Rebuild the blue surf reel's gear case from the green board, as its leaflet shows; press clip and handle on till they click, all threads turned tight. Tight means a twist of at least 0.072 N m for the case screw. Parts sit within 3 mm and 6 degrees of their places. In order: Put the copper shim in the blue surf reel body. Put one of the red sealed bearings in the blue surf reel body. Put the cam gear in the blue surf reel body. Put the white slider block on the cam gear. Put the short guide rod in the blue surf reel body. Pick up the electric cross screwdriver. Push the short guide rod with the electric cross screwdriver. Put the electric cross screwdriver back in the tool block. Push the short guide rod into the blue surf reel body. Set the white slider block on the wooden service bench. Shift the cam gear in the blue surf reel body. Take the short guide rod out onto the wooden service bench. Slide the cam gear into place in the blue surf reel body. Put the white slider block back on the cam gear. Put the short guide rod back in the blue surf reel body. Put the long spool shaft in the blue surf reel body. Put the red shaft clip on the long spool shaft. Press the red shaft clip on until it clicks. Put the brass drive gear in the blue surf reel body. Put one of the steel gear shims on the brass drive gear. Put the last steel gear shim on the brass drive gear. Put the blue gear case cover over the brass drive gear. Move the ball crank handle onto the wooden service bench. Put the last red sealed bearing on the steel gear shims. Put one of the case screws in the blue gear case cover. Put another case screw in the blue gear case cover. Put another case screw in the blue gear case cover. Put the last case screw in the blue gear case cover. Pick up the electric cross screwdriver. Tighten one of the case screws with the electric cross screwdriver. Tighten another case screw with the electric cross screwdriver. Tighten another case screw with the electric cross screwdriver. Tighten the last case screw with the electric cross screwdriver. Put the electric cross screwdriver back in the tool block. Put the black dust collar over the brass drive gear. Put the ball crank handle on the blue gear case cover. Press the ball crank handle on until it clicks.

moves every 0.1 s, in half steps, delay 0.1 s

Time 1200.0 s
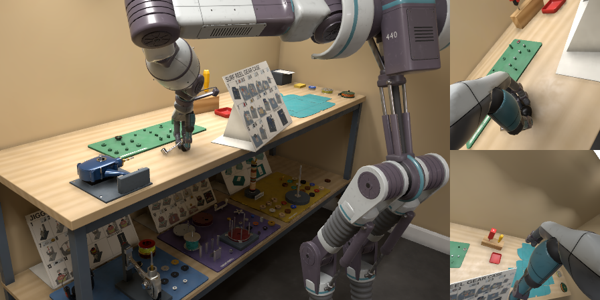C521 R540503693500600500456500590119t521486652i530630654m506630655e644497718 L468639612506596474543474413026t522467653i534419654m509422654e459520505

Lt500503500i500497500m500497500
Lt500503500i500497500m500496500
Lm500497500
Lt500501500m500496500
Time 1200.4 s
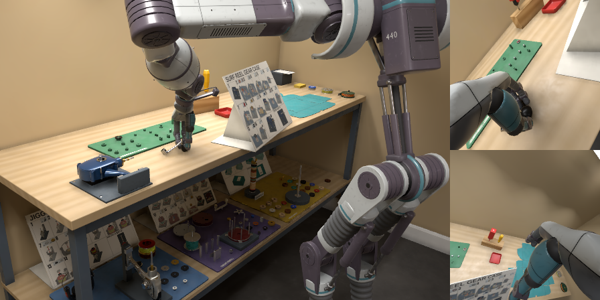C521 R540503693500600500456500590119t521486652i530630654m506630655e644497718 L468639612506596474543474413032t522469653i534416654m509418654e459520506

Li500499500m500496500
L498498502t500503500i500495500m500493500
L499496504t500501500i500498500m500497500
L497494505t500504500i500496500m500496500
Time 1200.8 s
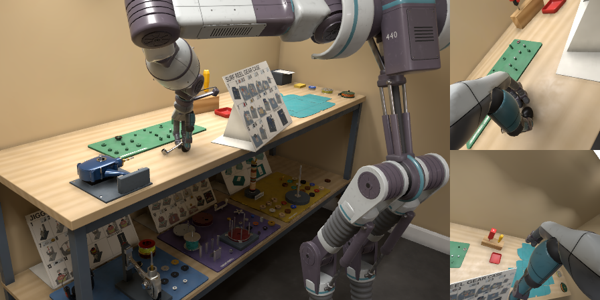C521 R540503693500600500456500590119t521486652i530630654m506630655e644497718 L468638613506596474543474413038t522471653i534413654m509413654e459520506

L497496507t500502500i500499500m500499500
L496496509t500505500i500495500m500496500
L496496509t500501500i500498500m500499500
L494492511t500504500i500496500m500496500
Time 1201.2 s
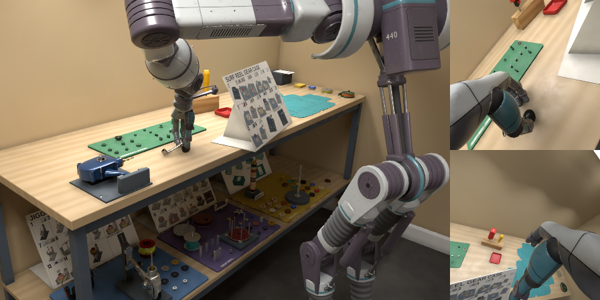C521 R540503693500600500456500590119t521486652i530630654m506630655e644497718 L467637614506596474543474413045t521475653i534410654m509410654e459520506

L494490511t500506500i500494500m500493500
L494484513t500510500i500491500m500490500
L496476511t500509500i500492500m500492500
L497460507
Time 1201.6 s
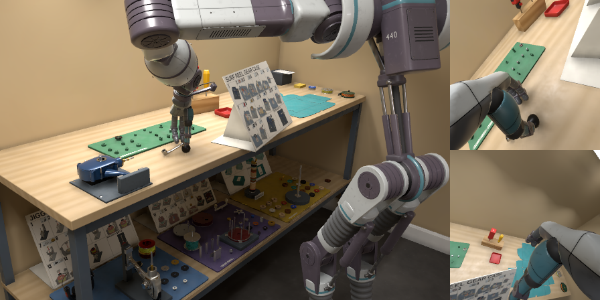C521 R540503693500600500456500590119t521486652i530630654m506630655e644497718 L466635617506596474543474413060t521482653i534402654m509401655e458521507

L498448502
L502446498
L503450493e508482480
L503468495
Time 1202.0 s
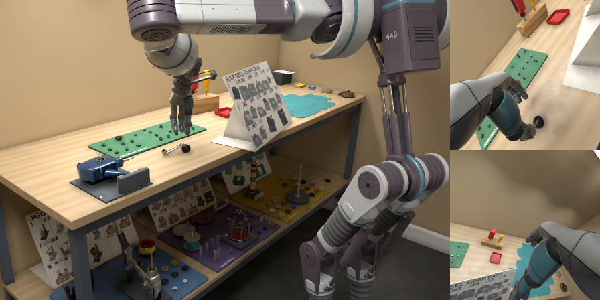C521 R540503693500600500456500590119t521486652i530630654m506630655e644497718 L466624617506596474543474413066t521486653i534399654m509399655e459516504

L500484498
hold
hold
hold
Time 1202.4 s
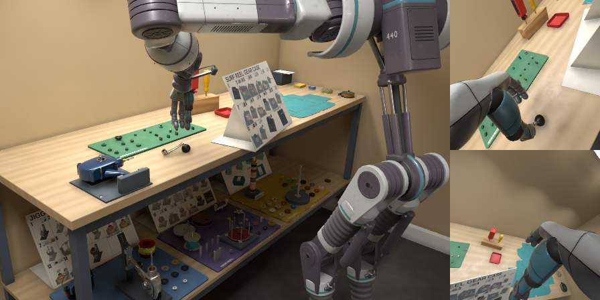C521 R540503693500600500456500590119t521486652i530630654m506630655e645497718 L466621616506596474543474413067t521486653i534399654m509399655e460515502

hold
L497504494511500504500
L493508487520502508500
L492510481526504509500
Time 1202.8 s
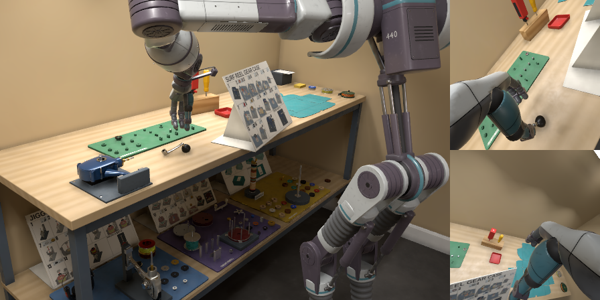C521 R540503693500600500456500590119t521486652i530630654m506630655e645497718 L465622616504598479543479412067t521486653i534399654m509399655e461514501

L490512480530504508500
L490514480532504508500
L492514481530506508500
L495514483528506509500
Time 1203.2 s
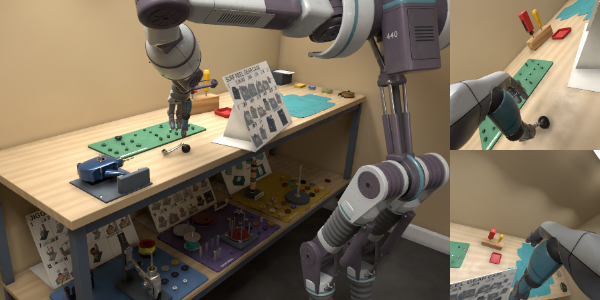C521 R540503693500600500456500590119t521486652i530630654m506630655e645497718 L463624613497600500541501409067t521486653i534399654m509399655e465507494

L495514483524504508500
L495516487520502506500
L496522491515502503500
L497530494
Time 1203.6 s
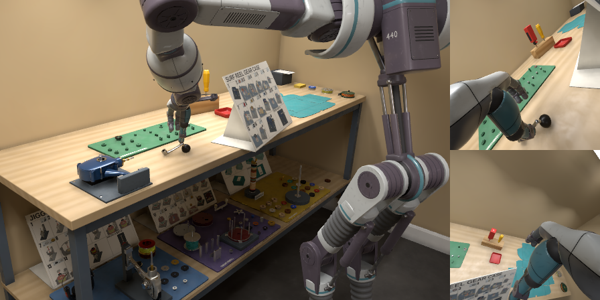C521 R540503693500600500456500590119t521486652i530630654m506630655e645497718 L462627611492598517538519410067t521486653i534399654m509399655e469507488

L498532500
L497526507
L496518509
L494508513
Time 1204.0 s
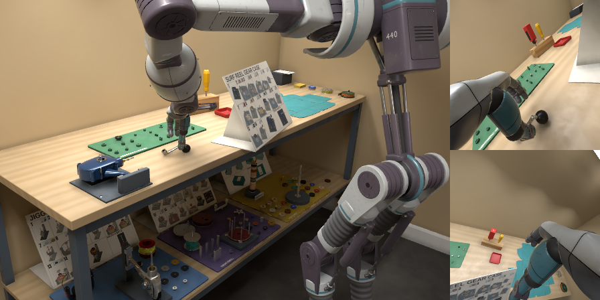C521 R540503693500600500456500590119t521486652i530630654m506630655e645497718 L461633611492598519538521410067t521486653i534399654m509399655e468511489

L495502515
L494498520
L492496522
L490498522
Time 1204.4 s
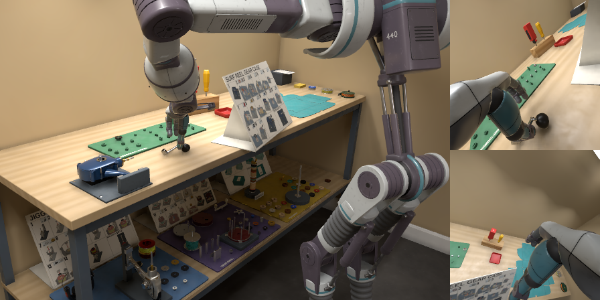C521 R540503693500600500456500590119t521486652i530630654m506630655e645497718 L460633615492598519538520410067t521486653i534399654m509399655e466513491

L488498523
L490498524
L490498524
L490500524
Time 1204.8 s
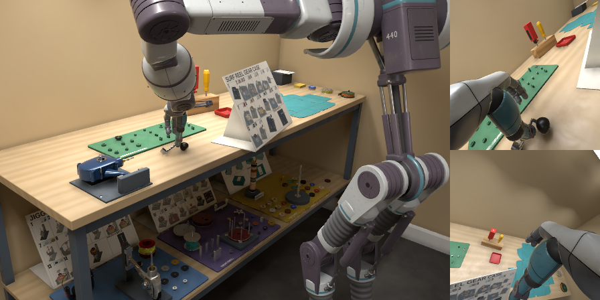C521 R540503693500600500456500590119t521486652i530630654m506630655e645497718 L458633620492598519538520410067t521486653i534399654m509399655e464515495

L490504522
L490504522
L492504522
L493506518
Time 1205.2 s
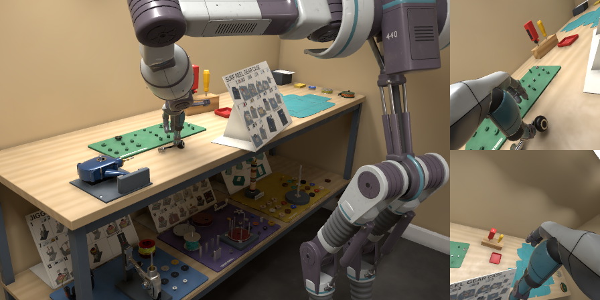C521 R540503693500600500456500590119t521486652i530630654m506630655e645497718 L455634625492598519538520410067t521486653i534399654m509399655e462517498

L492506514
L496504509
hold
hold
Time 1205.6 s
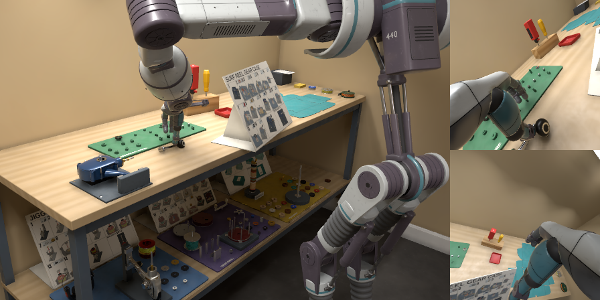C521 R540503693500600500456500590119t521486652i530630654m506630655e645497718 L454635628492598519538520410067t521486653i534399654m509399655e461519501

hold
hold
L498496498t500494500i500504500m500504500
L496494499t500493500i500505500m500505500
L496488499i500505500m500505500
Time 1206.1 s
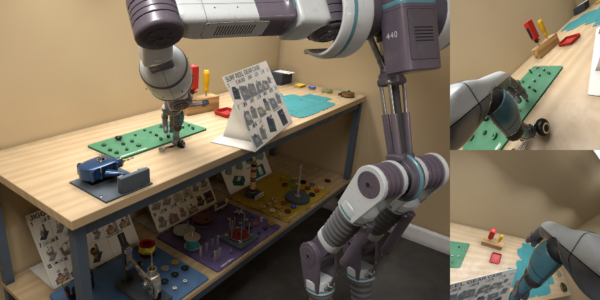C521 R540503693500600500456500590119t521486652i530630654m506630655e645497718 L454635627492598519538520410066t521485653i534399654m509399655e461519501

L498480500t500496500i500505500m500505500
L500464508t500499500i500501500m500501500
L499452516t500494499i499503500m500503499
L499438529t500499500m500502500
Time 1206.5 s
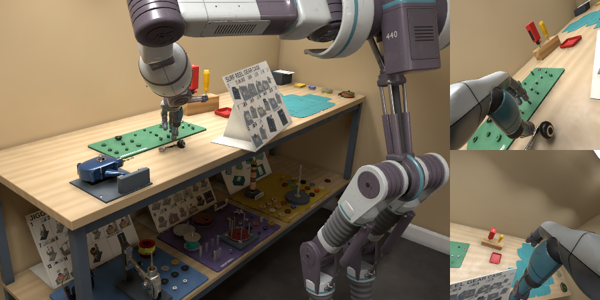C521 R540503693500600500456500590119t521486652i530630654m506630655e645497718 L454630628492598519538520410053t521479653i534406654m509405655e462517499

L502434534t500497500
L503454526t501493499i500505499m500505499
L500480510t500501500i501500500m499500500
L498496502502500500500t500502500m500499500
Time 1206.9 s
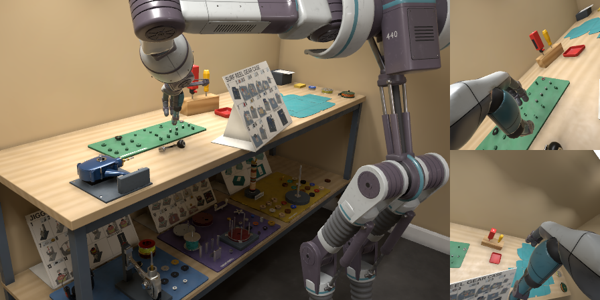C521 R540503693500600500456500590119t521486652i530630654m506630655e645497718 L454618634492598518538520410047t522475653i533408654m509408654e462515499

hold
L500500500
hold
hold
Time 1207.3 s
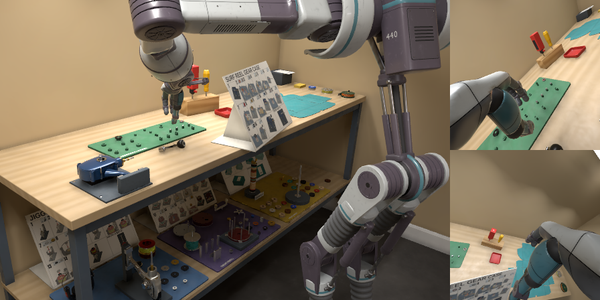C521 R540503693500600500456500590119t521486652i530630654m506630655e645497718 L454617634492598519538521410049t521477653i534407654m509407654e462515498

hold
Lt500502501i499498501m500501500
Lt500509502i497489502m499511496
Lt500521502i494478502m498527476
Lt501526500i494470499m499536453
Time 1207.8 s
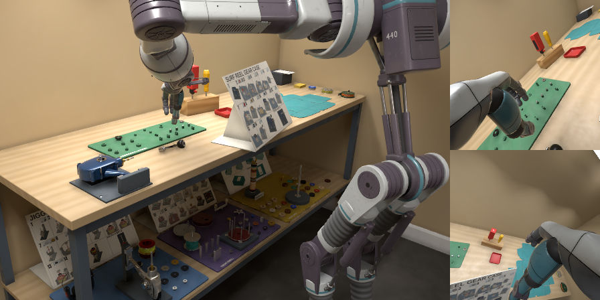C521 R540503693500600500456500590119t521486652i530630654m506630655e645497718 L454617634492598519538521410055t521482654i532401656m509413652e462515498

Lt500526498i493475497m500526446
Lt500518497i493485496m501510465
Lt500510498
Lt500504499m500500495
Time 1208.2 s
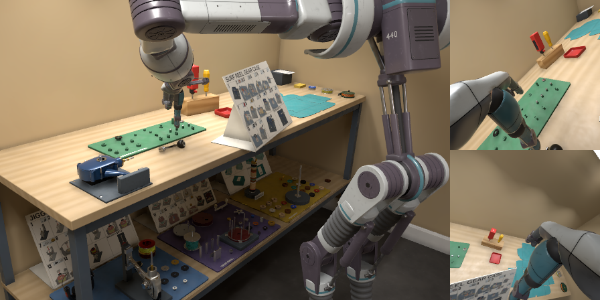C521 R540503693500600500456500590119t521486652i530630654m506630655e645497718 L454617634492598519538521410082t521511653i523372654m508445596e462515498

hold
hold
L500498502t500497501i499504501
L499498506498502500500t500493501i499507501
L499498516498506500500t500490501i499509501
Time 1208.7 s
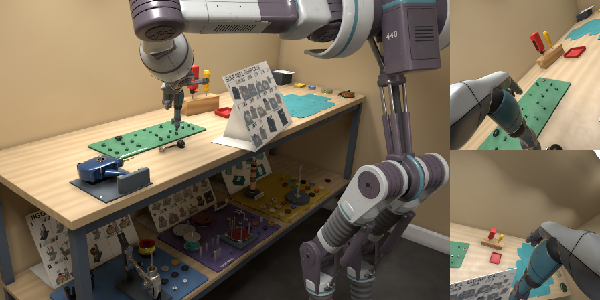C521 R540503693500600500456500590119t521486652i530630654m506630655e645497718 L454617634492598519538521410084t521513652i522374654m508445593e462515498

L499500527498508498500t500489501i500508500
L499502539496508499500t500490500i500505498
L500504545496508499500t500490500
L500504553496510499500t500489500i500503499
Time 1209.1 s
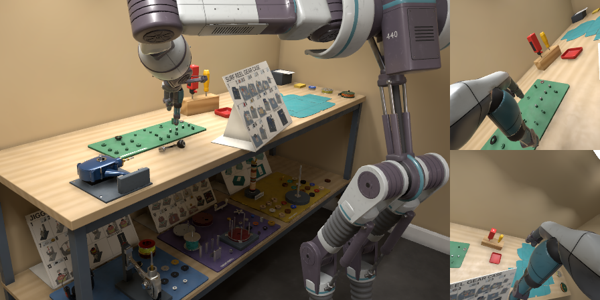C521 R540503693500600500456500590119t521486652i530630654m506630655e645497718 L454617639494598517533518407064t521501653i521388656m508445593e460518503

L499506557496510499500t500490499i500506500
L498508564496510499500t500490494i500509497
L499510567496510499500t502489487i501511491
L499510569496510499500t502490483i502510486
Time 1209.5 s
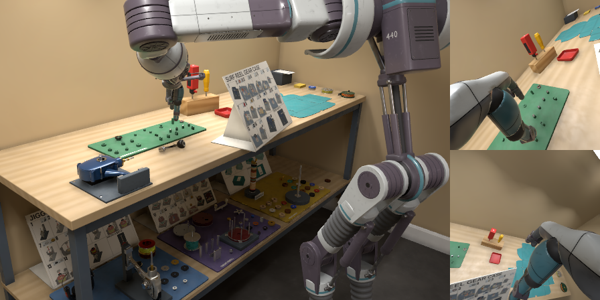C521 R540503693500600500456500590119t521486652i530630654m506630655e645497718 L454619652496599514526515405047t522487652i521395654m508445593e456525513

L501512569496510499500i503509484
L499514571496510501500t501494492i502509489e483528572
L499516571494512501500t501493496i502509494e485526572
L499516569494512501500t500490498i501510499e489526571
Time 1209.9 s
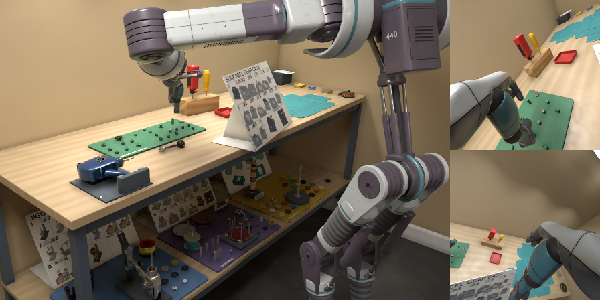C521 R540503693500600500456500590119t521486652i530630654m506630655e644497718 L454622667498599511519511402030t524477635i524408637m508445593e452532527

L500518563496510499500t500492499i501505500
L499520559496508499500i501505500
L500522555496508501500t500499500
L499522549496508501500i500502500
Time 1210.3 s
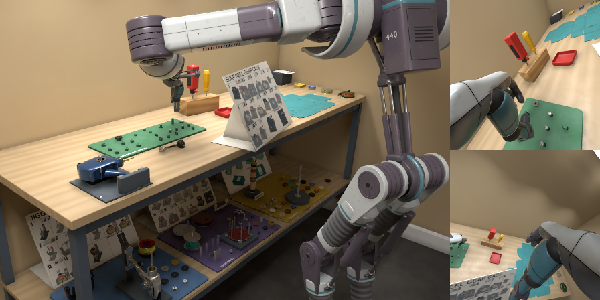C521 R540503693500600500456500590119t521486652i530630654m506630655e644497718 L454626682499600506510506401015t524467633i526417635m508445593e450539545

L500524541496508501500t500499500
L500526533498508500500t500501500i500502500
L501526524498506500500t500497499i500504499m501500498
L498520513498504500500t500500499i500501500m501500500
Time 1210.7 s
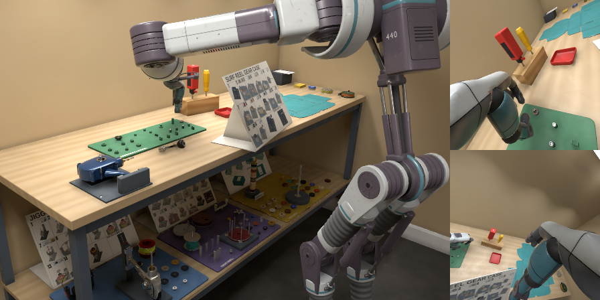C521 R540503693500600500456500590119t521486652i530630654m506630655e644497718 L454631690500600503504503400014t524466633i526419635m508445593e451542553

L499510504t500498500i500499500m500500501
L500504500
hold
hold
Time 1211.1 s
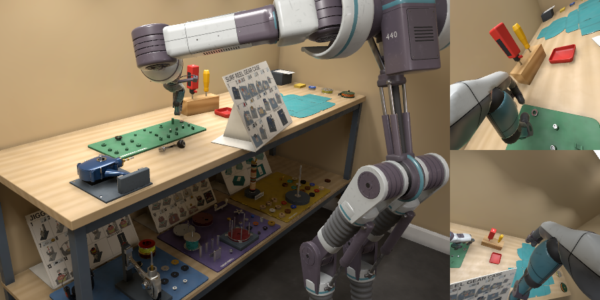C521 R540503693500600500456500590119t521486652i530630654m506630655e644497718 L454634691500600502502502400012t524465633i526420635m508445593e451544556

L500502500
hold
hold
hold
L508522500500502500500
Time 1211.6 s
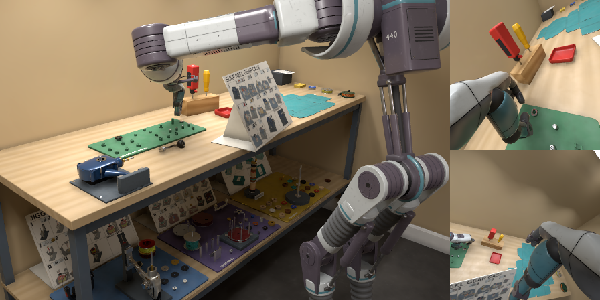C521 R540503693500600500456500590119t521486652i530630654m506630655e645497718 L454634691500600502502502400012t524465633i526419635m508445593e451544556

L516544501
L514546499
L502530502e502506508
L500516500
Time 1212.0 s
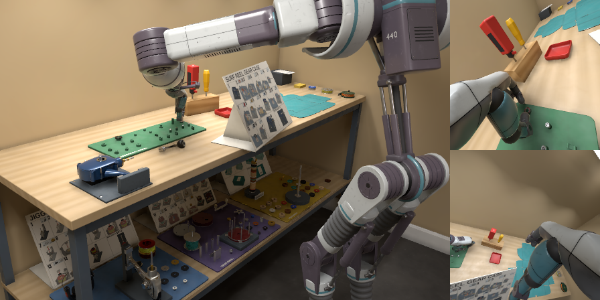C521 R540503693500600500456500590119t521486652i530630654m506630655e645497718 L456641691500600502502502400012t524465633i526419635m508445593e452547557

L500508500
L500502500
hold
Lt500499500i500502500
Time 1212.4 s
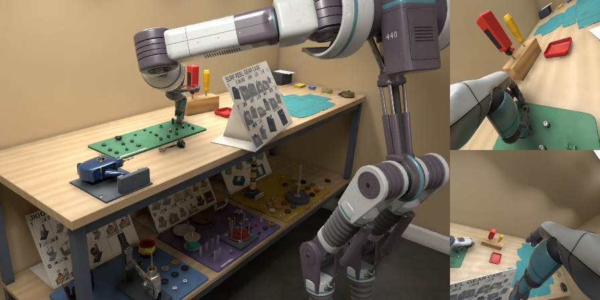C521 R540503693500600500456500590119t521486652i530630654m506630655e644497718 L456643691500600502502502400012t524465633i526419635m508445593e452547558

Lt500496500i500505500
hold
Lt500496500i501505500
Li501505500
Li501505500
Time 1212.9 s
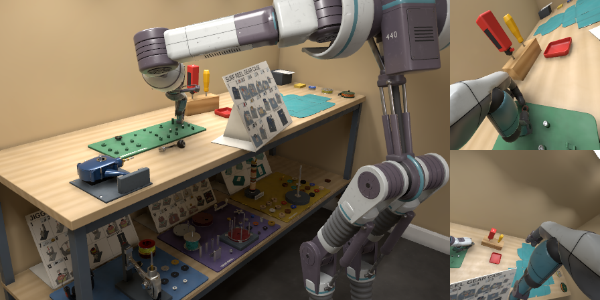C521 R540503693500600500456500590119t521486652i530630654m506630655e644497718 L456643691500600502502502400006t524461633i526424635m508445593e452547558

Lt500497500i500505500
Lt500496500i499500500
Lt500499499i500502499m500500499
Lt501497498i501504498m500500497
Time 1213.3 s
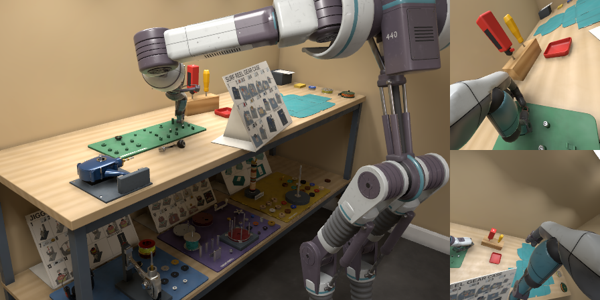C521 R540503693500600500456500590119t521486652i530630654m506630655e644497718 L456643692500600503502503400003t524460634i527428636m508445593e452547558

L500500500t501496497i501506497m500501496
L500494500m500500496
L500488500t500494497i501506497m500500496
L500478500m500500496
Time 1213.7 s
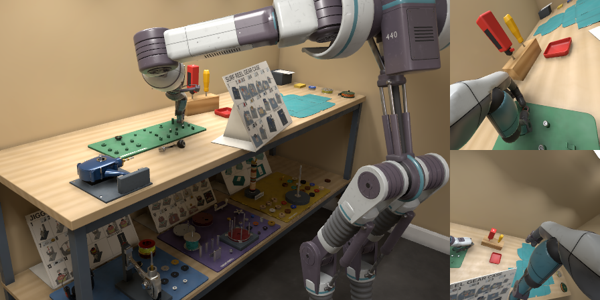C521 R540503693500600500456500590119t521486652i530630654m506630655e644497718 L456643691500600502502502400003t524460633i527428636m508446589e452547558

L500472500t500494498m500500496
L500466500t501496499i501504499m500500496
L500466500t500497499m500500496
L500476500m500500498
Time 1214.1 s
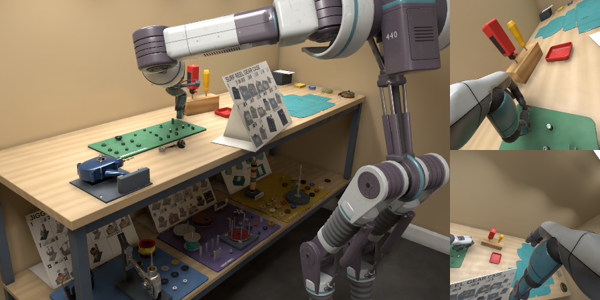C521 R540503693500600500456500590119t521486652i530630654m506630655e644497718 L456637691500600503502503400003t524460634i527428636m508445584e451545556

hold
Lm500500501
hold
hold
L500498500
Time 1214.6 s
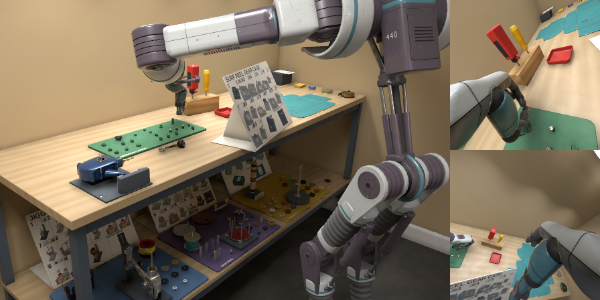C521 R540503693500600500456500590119t521486652i530630654m506630655e644497718 L456634691500600502502502400003t524460634i527428636m508445583e451544556

hold
hold
L498498492
L495496483
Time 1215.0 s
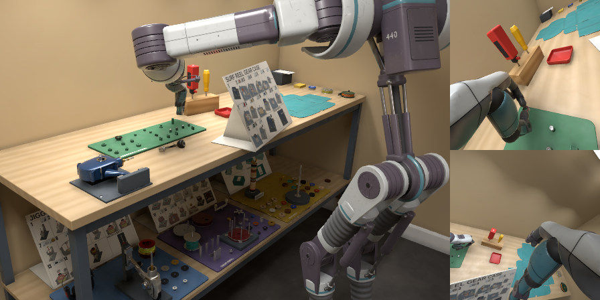C521 R540503693500600500456500590119t521486652i530630654m506630655e644497718 L456634691500600502502502400003t524460634i527428636m508445583e451544556

L487494462
L478492439
L472490420i500504498
L468488406
